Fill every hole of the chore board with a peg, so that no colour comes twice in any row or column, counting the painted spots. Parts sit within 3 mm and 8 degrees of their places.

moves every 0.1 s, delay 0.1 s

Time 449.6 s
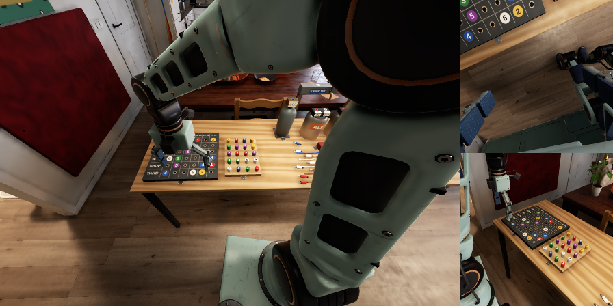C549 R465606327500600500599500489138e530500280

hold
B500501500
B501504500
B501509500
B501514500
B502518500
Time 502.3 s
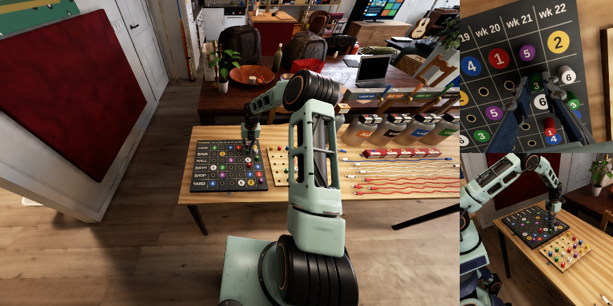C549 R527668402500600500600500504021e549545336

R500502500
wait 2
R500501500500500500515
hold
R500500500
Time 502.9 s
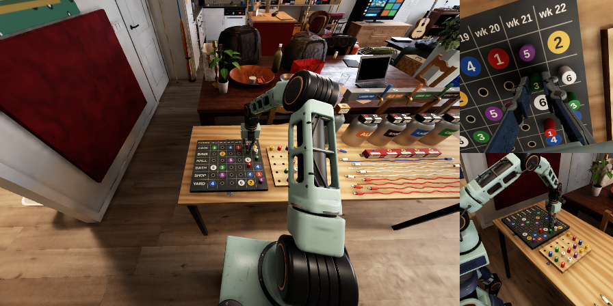C549 R527668402500600500600500504027e549545336

R500498500
R500494500
R500490500
R502482500
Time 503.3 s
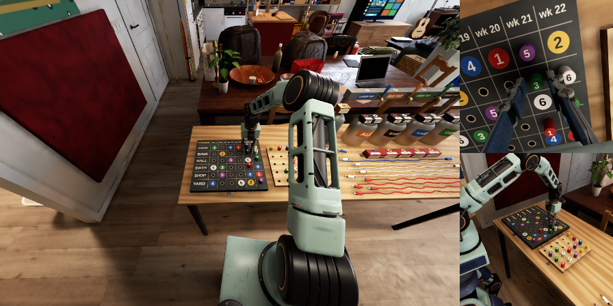C549 R527666402500600500600500504036e549543335

R506476501
R520475504
R536480507
R546489509
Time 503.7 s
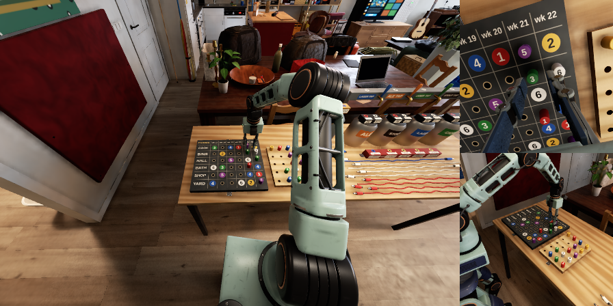C549 R533657403500600500600500504036e553539332

R550496510
R551502510
R549506509
R539514508
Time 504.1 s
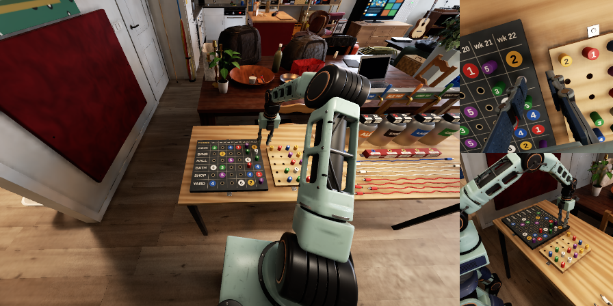C549 R555655408499600500600501504036e563543332

R526521505
R513524502
R504522501
R499515501
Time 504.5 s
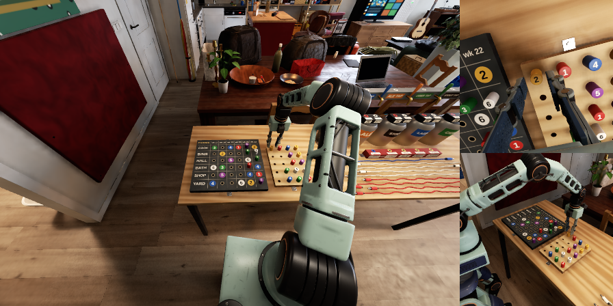C549 R564664410499600500600501504036e566550335

R499510500
hold
hold
R500500500
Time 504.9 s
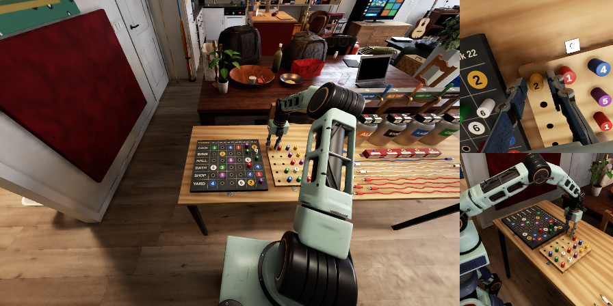C549 R564668410500600500600500504036e566552336

hold
R500500500500500500476
hold
hold
hold
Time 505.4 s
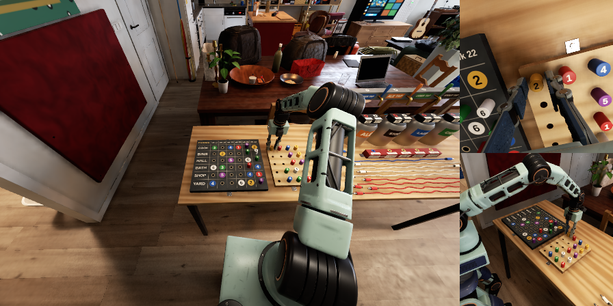C549 R564668410500600500600500504027e566552336

hold
hold
hold
R500496500e503499498
R500490500
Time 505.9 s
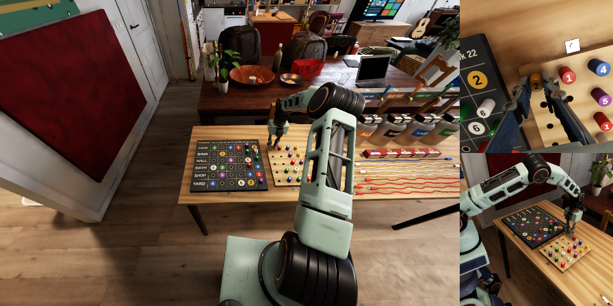C549 R564668410500600500600500504021e566552336

R499480499
R494473497
R481473490
R467476483
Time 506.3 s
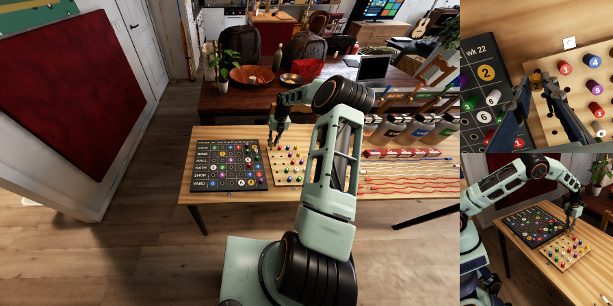C549 R562658409500600501600500504021e566546333

R457485477
R454495475
R452500475
R451500475
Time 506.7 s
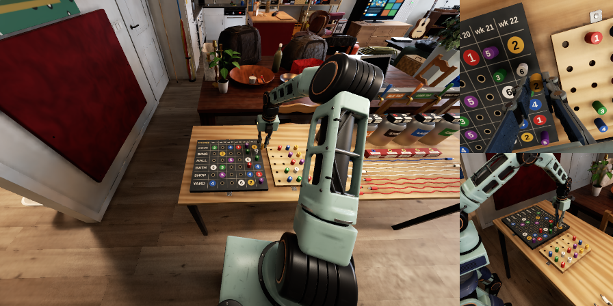C549 R544653398500600501600500504021e558534328

R451499475
R453499475e480488494
R452501474e480490494
R454502476e478493495
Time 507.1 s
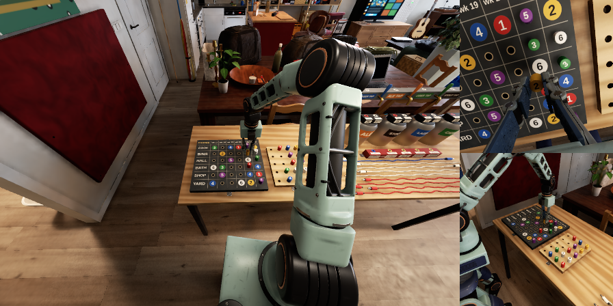C549 R523653387500600500600500504021e548528325

R457507478e478496498
R464512481e481501502
R477517487
R486520492
